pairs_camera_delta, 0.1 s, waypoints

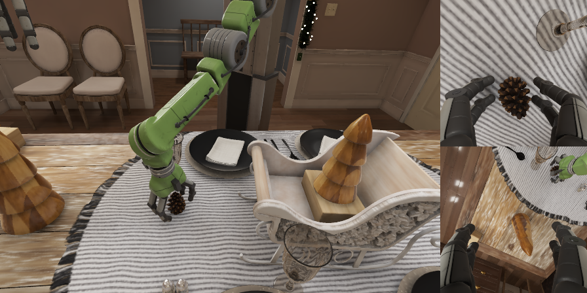R -436 -241 507, -4 83 56, 57 48 -67, 126, tips 18 -74 147, 18 74 147, -18 74 147, -18 -74 147. L -129 167 670, 8 74 67, 65 -54 53, 65, tips 18 41 146, 18 -41 147, -18 -41 146, -18 41 146. Camera 548, 3 -83 -56

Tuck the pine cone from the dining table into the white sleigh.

R: position x=+0 y=+0 z=+0 rotation rx=+0.4 ry=+0.0 rz=-0.4 | L: position x=+0 y=+0 z=+0 grip=-25 thumb thumb_x=+0 thumb_y=-14 thumb_z=+0 index index_x=+0 index_y=+13 index_z=+0 middle middle_x=+0 middle_y=+13 middle_z=+0 ring ring_x=+0 ring_y=-13 ring_z=+0
